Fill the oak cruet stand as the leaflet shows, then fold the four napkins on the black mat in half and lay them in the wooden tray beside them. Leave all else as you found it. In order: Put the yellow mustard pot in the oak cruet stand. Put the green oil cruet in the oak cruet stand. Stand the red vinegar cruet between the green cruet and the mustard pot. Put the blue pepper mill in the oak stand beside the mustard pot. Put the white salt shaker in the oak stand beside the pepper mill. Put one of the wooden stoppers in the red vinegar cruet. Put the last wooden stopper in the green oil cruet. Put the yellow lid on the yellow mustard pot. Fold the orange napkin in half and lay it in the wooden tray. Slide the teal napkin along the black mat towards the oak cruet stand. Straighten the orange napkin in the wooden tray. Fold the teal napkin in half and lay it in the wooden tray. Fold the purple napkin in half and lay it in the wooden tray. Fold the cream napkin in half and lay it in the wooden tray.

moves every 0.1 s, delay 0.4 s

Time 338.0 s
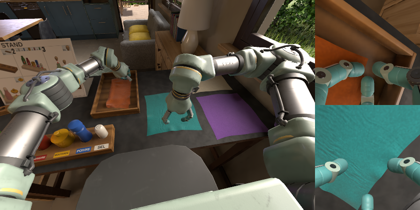C548 R518602323498599512517512402060t500462647i533519647m467519647e588544326 L452613409519583552528445579011t500515645i512494644m489494644e420559311 E490548

Li503497502m498498501
L500498498i504497502m497498501
L500496498
L500494498i504496502
L500493498m499499501
Lm501500500
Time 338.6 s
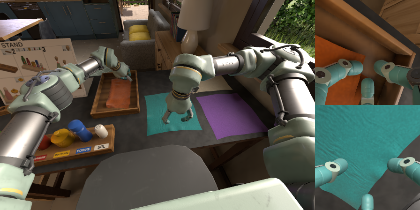C548 R518602323498599512517512402060t500462647i533519647m467519647e588544326 L452612409519583552528445579019t500518647i515492646m485491646e420559311 E490548

Li499501500
L500497498i498502499
hold
hold
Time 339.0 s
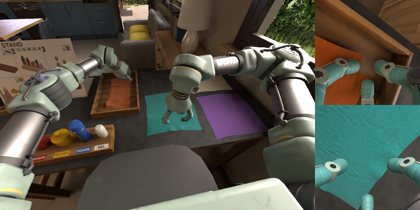C548 R518602323498599512517512402060t500462647i533519647m467519647e588544326 L452611409519583552528445579024t500519647i518489648m483490647e420558311 E490548

hold
L499498499t500507500i505497500m495497500
L498498499500500499500t500511500i509495500m490495500
L497498500500500498500i509495500m491495500
L497499500
L497499500500500498500t500502500
L497499500500501498500
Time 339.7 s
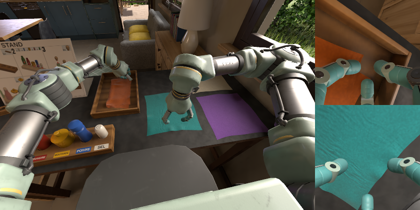C548 R518602323498599512517512402060t500462647i533519647m467519647e588544326 L452611409519583552528445579026t500522647i518489647m482489647e420558311 E490548

L497498500
L497498500499501498500
L497498500499500498500
L497498500
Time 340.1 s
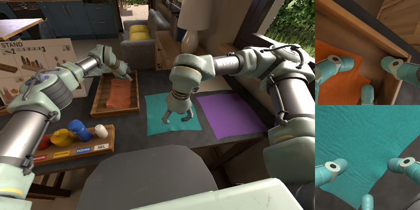C548 R518602323498599512517512402060t500462647i533519647m467519647e588544326 L451611410521583552527445579043t500529647i526485647m474485647e420559311 E490548

L498498499500500499500
hold
hold
hold
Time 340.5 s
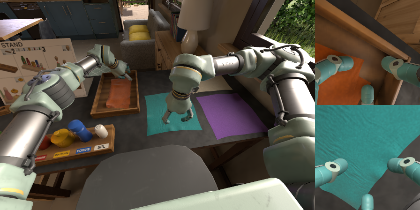C548 R518602323498599512517512402060t500462647i533519647m467519647e588544326 L450611411523583551526445579043t500530647i526485647m474485647e422559312 E490548

hold
hold
L499498497
L498498497
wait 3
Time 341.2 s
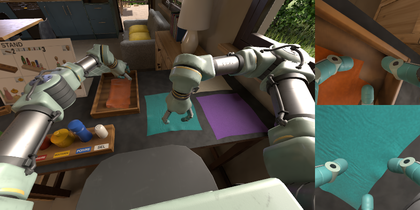C548 R518602323498599512517512402060t500462647i533519647m467519647e588544326 L450611411523583551526444579043t500530647i526485647m474485647e422559312 E490548

L500499497
L500500497
L500502497
L500503497
hold
L500502498
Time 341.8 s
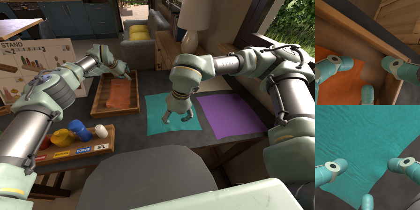C548 R518602323498599512517512402060t500462647i533519647m467519647e588544326 L449611411523583551526444579043t500530647i526485647m474485647e422559311 E490548

hold
hold
Li501497501
hold
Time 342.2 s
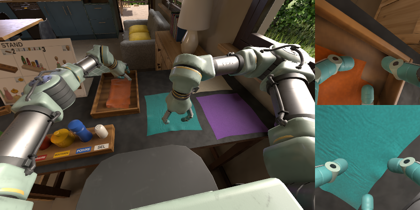C548 R518602323498599512517512402060t500462647i533519647m467519647e588544326 L449611411523583551526444579043t500530647i525487646m474485647e422559311 E490548

Li502496501
hold
L501501497t500491500i494502501m507504500
L501501496t500497499i498500500m503502499
L502502495t500494498i493503498m507504497
L502501495t500495500i496501500m504503500
L503500495t500497501i497500501m503501501
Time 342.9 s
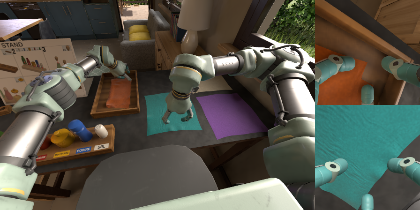C548 R518602323498599512517512402060t500462647i533519647m467519647e588544326 L449612411523583551526444579042t500530647i525487646m474485647e422559312 E490548

L503500495t500497501m501501502
L503500495t500499500
L503501495t500496498i497500499m504502498
L503501495t500494498i494502498m507503497
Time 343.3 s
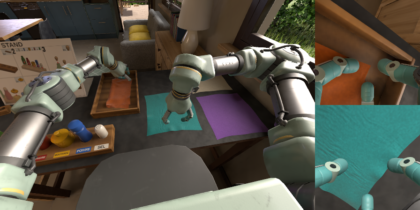C548 R518602323498599512517512402060t500462647i533519647m467519647e588544326 L450612411523583551526445579027t500522646i519491645m481489646e421560311 E490548

L503501495
L502500496
Lt500503502i502497503m497498503
Lt500501501i500499501m499500501
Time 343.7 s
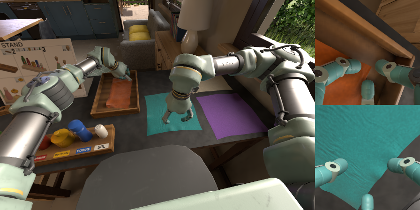C548 R518602323498599512517512402060t500462647i533519647m467519647e588544326 L451613410523583551526444579021t500519646i516492645m483491646e420560311 E490548

Lt500503502i504496503m496498502
Li504496503
Li505495503m497498502
Lt500501500i505495503m497498502
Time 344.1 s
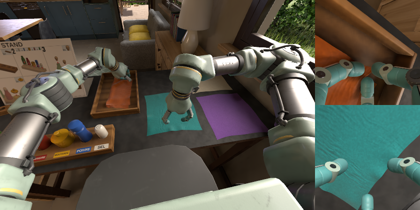C548 R518602323498599512517512402060t500462647i533519647m467519647e588544326 L451613409523583551526444579014t500516646i513494645m487492645e419560311 E490548

Li506495503
L500499498i506494503
L500497498i506494503
L500494498i506494503m498498501
L499490498i506494503
L499487498m500500499
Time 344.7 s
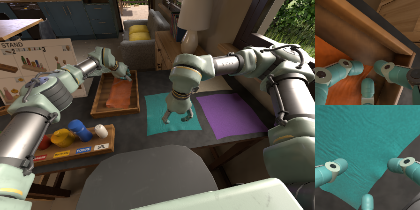C548 R518602323498599512517512402060t500462647i533519647m467519647e588544326 L451613409523583551526444579019t500518647i514493646m484491647e419560311 E490548

L499485498i503496501m501501499
R500498498 L500486498i498502499
L500489497i496504498
hold
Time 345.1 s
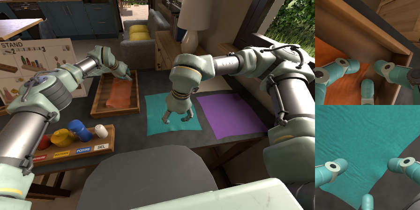C548 R518602323498599512517512402060t500462647i533519647m467519647e588544326 L451611409523583551526445579025t500518647i520487649m483490647e419559311 E490548

L500495498
hold
hold
hold
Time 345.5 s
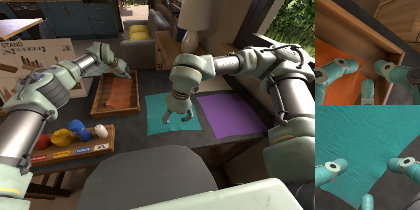C548 R518602322498599512517512402060t500462647i533519647m467519647e588544326 L451607409523583551526445579022t500519647i517490647m484491646e418557311 E490548

L500497497500499500500t500503500i501499499m498499500
L500495495t500511500i509495499m491495500
L499491492499497500500t500519500i516491500m484490500
L498487490498496499500
L497483487497494499500m490494500
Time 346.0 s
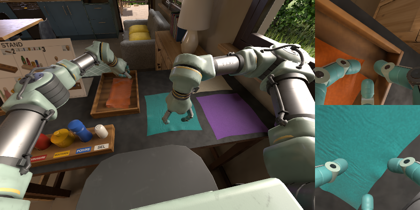C548 R518602322498599512517512402060t500462647i533519647m467519647e588544326 L451607409523583551526445579022t500519647i517490647m484491646e419556311 E490548

L497481485496493499500
L497479484496492499500
L497478483496492499500
L496477483497491499500
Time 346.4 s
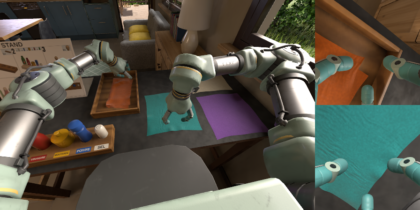C548 R518602322498599512517512402060t500462647i533519647m467519647e588544326 L451604407522584550523445581055t500536647i530483647m470482647e416554310 E490548

L496477483497492499500
L497480484497492499500
L497482487497494500500
L499487490498495500500
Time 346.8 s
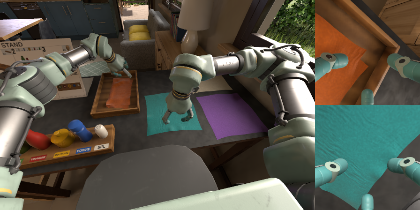C548 R518602322498599512517512402060t500462647i533519647m467519647e588544326 L450598403519585549515449584060t500538647i532481647m467481647e411549308 E490548

L499490493
L500494495499498500500
hold
hold
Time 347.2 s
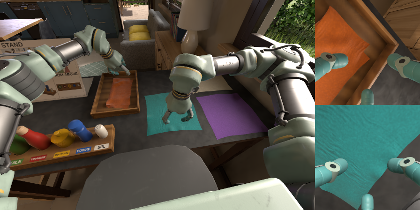C548 R518602322498599512517512402060t500462647i533519647m467519647e588544326 L449592398515587547508451587060t500538647i532481647m467481647e409544307 E490548

hold
hold
hold
L500499499
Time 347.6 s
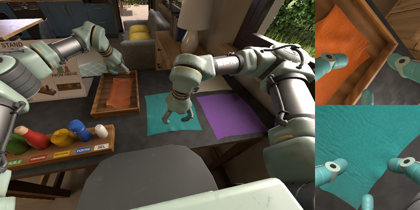C548 R518602322498599512517512402060t500462647i533519647m467519647e588544326 L449590397514587547506452588060t500538647i532481647m467481647e408543306 E490548

hold
hold
L500499499
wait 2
R500499499 L504499497
L509499496499499500500
R500500499 L519500493498498500500
R500501499 L528501490497497501500
R500502500 L538502487496497501500
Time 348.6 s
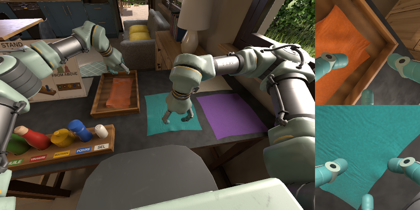C548 R518602322498599512517512402060t500462647i533519647m467519647e588544326 L449591397514587547506452588060t500538647i532481647m467481647e409543306 E490548

R500503500501501500500 L545502485495496501500
R500503500 L549502484494496501500
R500504499 L550503484494495502500
R500505500500501500500 L550503484494495502500
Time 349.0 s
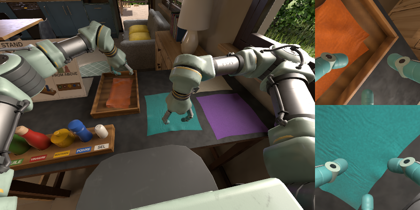C548 R518602323498599512517512402060t500462647i533519647m467519647e588544326 L457591395512589545504455589060t500538647i532481647m467481647e413542308 E490548

R501506500 L550503484495495502500
R501506500500502501500 L549504484495495502500
R500506500 L548506484495495502500
R500506500501501500500 L545509484495496502500
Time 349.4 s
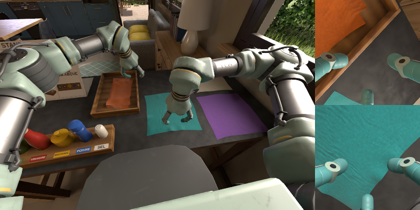C548 R518604323499599513516513402060t500462647i533519647m467519647e588545326 L472593390509592539500461592060t500538647i532481647m467481647e424540311 E490548

R500506500501501500500 L543511485495496502500
R500506500 L540513486495496502500
R500506500501501500500 L539515486495497502500
R500506500500502500500 L538516487495497502500
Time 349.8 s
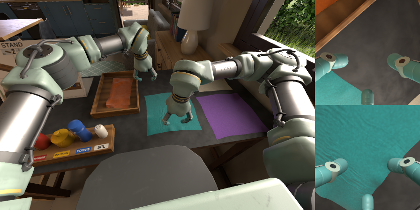C548 R519606323498599512514513402060t500462647i533519647m467519647e589547326 L488595385505594534495466594060t500538647i532481647m467481647e437539313 E490548

R500506500 L537517487496497502500
R499506500 L534516488496497502500
R499505500501501500500 L530516489497498502500
R499504499 L522516491498498501500
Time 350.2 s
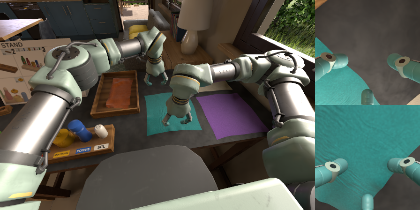C548 R519609324498599513513513402060t500462647i533519647m467519647e589548326 L501600381501596529493472596060t500538647i532481647m467481647e450541314 E490548

R499503499 L514516493499499501500
R499503499 L507515496
L503513497
R500501499500501500500 L500509498
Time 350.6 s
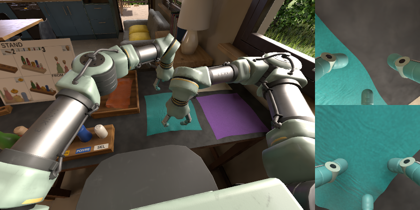C548 R519611324498599514511514402060t500462647i533519647m467519647e588550326 L511606378498597525490475596060t500538647i532481647m467481647e462545313 E490548

R500500499 L500505498
R500500499 L499503498
L499501498
hold
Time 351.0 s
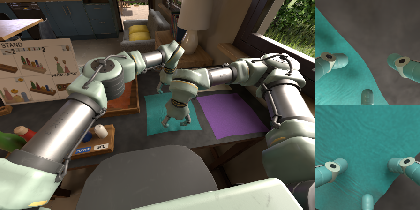C548 R519612324498599514511514402060t500462647i533519647m467519647e588551326 L513611378498597524490476596060t500538647i532481647m467481647e465548313 E490548

hold
hold
hold
hold
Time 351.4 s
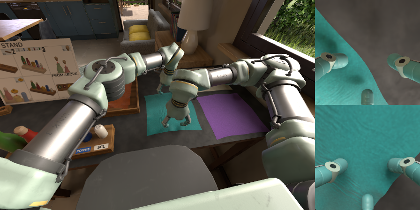C548 R519612324498599514510514401060t500462647i533519647m467519647e588551326 L513612378498597524490476596060t500538647i532481647m467481647e465549313 E490548

L498498498
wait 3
R499499499 L499499498
R499500499 L498500498
R499501499 L498501498
R499503499 L498502498
R499503499 L498503498
R499504499 L498504498
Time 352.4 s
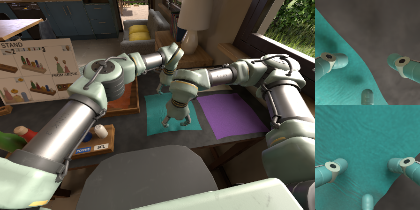C548 R519612324498599514510514401060t500462647i533519647m467519647e589551326 L513612377498597524490476596060t500538647i532481647m467481647e465549313 E490548

R499503499 L497504498
R499503499 L497503498
R499502499 L498502498
R499502499 L498501498
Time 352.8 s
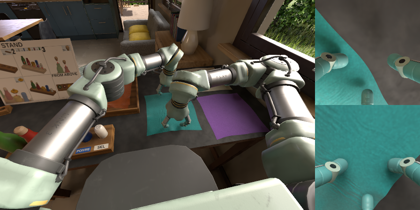C548 R519614324499599514510514401060t500462647i533519647m467519647e588552326 L513613377498597524490476596060t500538647i532481647m467481647e464549313 E490548

R499502499 Li501499500
hold
hold
Rt500505500i496498500m504498500 Lt500495500i496502500m504502500
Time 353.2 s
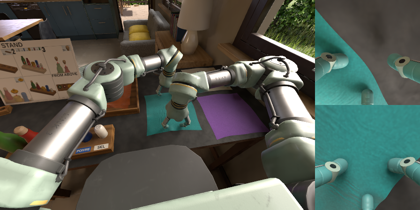C548 R519615324499599514510514401060t500462647i533519646m467519646e588553326 L512614377498597524490476596059t500538647i532482647m467481647e464550313 E490548

R499502499 L499501498
Rt500505500 Lt500495500
R499502499t500505500m504498500 Lt500495500i496502500m504502500
Ri495499500m504498500 Lt500496500i495502500m504501500
Ri499501500m504498500 Lm505501500
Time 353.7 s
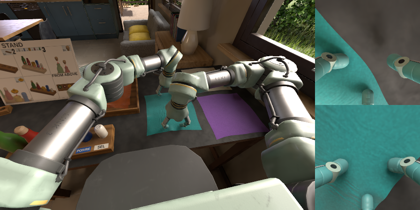C548 R519615324499599513510513401057t500466647i533518646m468518646e588553327 L512614377498597524490476596055t500534647i531483646m468483646e464550313 E490548

Rm505498500 Lm505501500
Lm504502500
Ri499502500 Lt500497499i496502499m504501499
Rt500503499i495499500m504498499 Lt500494498i493504498m508503498
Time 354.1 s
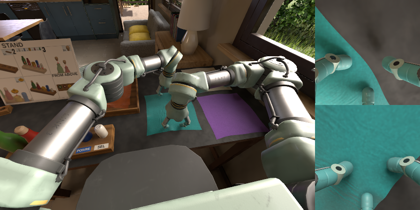C548 R519615324499599513510513401052t500471647i533517646m469517647e588553327 L512614377498597524490476597047t500530647i527485646m470484646e464550314 E490548

Rt500506498i491497499m507496498 Lt500494498
Rm507496498 Lt500502501i502498501m502500501
Rt500504499m505497499
Rt500503500i492497499m503498499
Ri492497499m503499500
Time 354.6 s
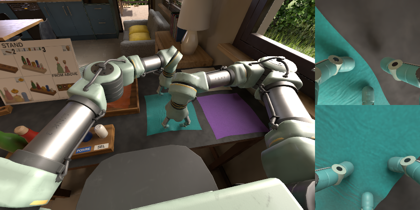C548 R519615324499599513510513401050t500472646i534518646m471516646e588553327 L512615377498597524490476597037t500525645i522488645m474486646e463550314 E490548

Rt500502500i492497499 Li503499501m498499502
Rt500493502i495499501m497502502 Li503499501
R499501499i495499502 L499500498m497499501
R499501498i495499502 L499501498m497499501
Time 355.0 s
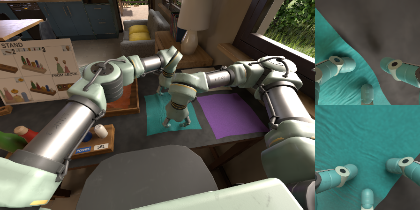C548 R519615324499599513510513401039t500478645i530516646m478512645e588553327 L512615377498597524490476596039t500528647i523486646m476486646e463550314 E490548

Ri494499501
L499501497m497499501
R498503498i494500500 Li502498501m496499501
L500502497m496498501
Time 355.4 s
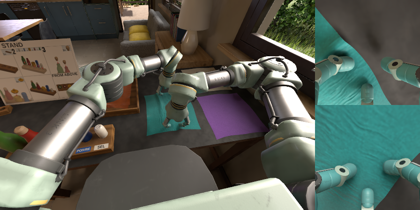C548 R519615324499599513510513401041t500472647i528515646m477513646e588553327 L512614377498597524490476596040t500529647i525486647m476486647e463550314 E490548

R498503498i493501500m499501500 L500502497
Li503497501m496497501
hold
Ri492503500m499502501 Lm496496501
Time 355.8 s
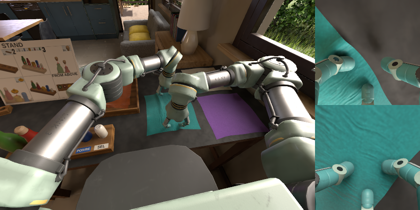C548 R519615324499599513510513401042t500471647i527513647m476514646e588553327 L512614377498597524490476596040t500529647i524487646m476487647e463550314 E490548

Li503496501
Ri492504500
Ri491504500 Li504495501m496495501
Rt500505500i494503500m503499501 Lt500496500i499499501m501499501
R498503498t500506500i497502500m504498500 Lt500495500i497501501m503501501
Rt500506500m505498500 L500501496t500495500
Rt500504500m505497500 Lt500495500i496501500m504501500
Rt500503499i493500499m504498499 Lt500497500i494501500m506501500
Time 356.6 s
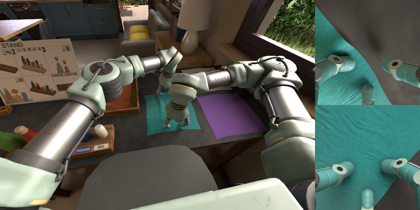C548 R519615324500599514511514401041t500472647i527513647m475514647e588553327 L512615377498597525490475596040t500528647i525487646m475487646e463550314 E490548

Rt500505498i488497497m508496497 Lt500497499i495501499m506501499
Rt500505498m508496497 Lt500494498i491503497m510503497
Ri489498497 Lt500494498
Rt500503499i492499498m503498499
